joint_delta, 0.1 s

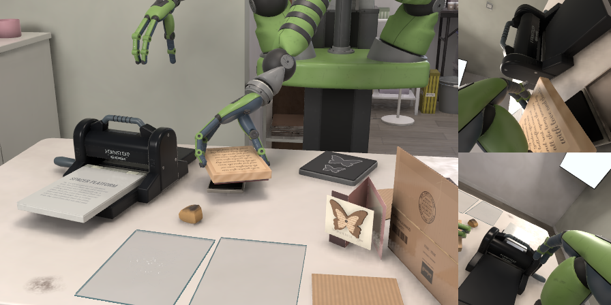R joints -23 9 -51 130 1 -11 -16, 539 -463 983, 17 -5 -98, 94 -29 17, 118, tips 16 -27 141, 23 110 144, 6 110 144. L joints -45 79 -24 69 -22 -9 -17, 758 -229 803, 56 13 -82, -34 94 -8, 118, tips 15 25 142, 23 -113 142, 7 -113 143. Torso joints 463. Camera 1874 -43 1225, -93 -17 -33, -17 98 -1

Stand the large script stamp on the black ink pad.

R500500501500500499500500t500501501i500500500m500500500 L440533446509563487521490t499476505i498535503m500522501
